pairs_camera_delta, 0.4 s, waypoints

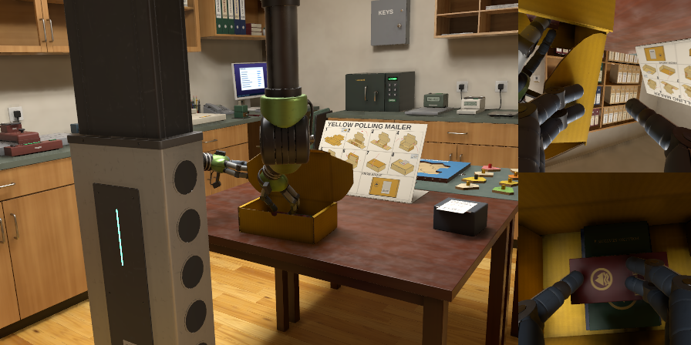R 74 110 1510, 29 76 58, 85 6 -52, 45, tips 0 -32 145, 12 31 147, -12 29 146. L -19 -8 1615, 98 19 -10, 14 -22 96, 44, tips 0 31 146, 12 -31 147, -12 -29 146. Base. Camera 501, -4 -98 -21

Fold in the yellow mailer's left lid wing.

R: position x=+1 y=+8 z=+0 rotation rx=+0.1 ry=-0.3 rz=+0.7 grip=+4 thumb thumb_x=+0 thumb_y=+0 thumb_z=+0 index index_x=+0 index_y=+0 index_z=-1 middle middle_x=+0 middle_y=+7 middle_z=+3 | L: position x=+43 y=-8 z=-35 rotation rx=+0.1 ry=+6.4 rz=+1.4 grip=+3 thumb thumb_x=+0 thumb_y=+0 thumb_z=+0 index index_x=+0 index_y=-1 index_z=+0 middle middle_x=+0 middle_y=-5 middle_z=+0
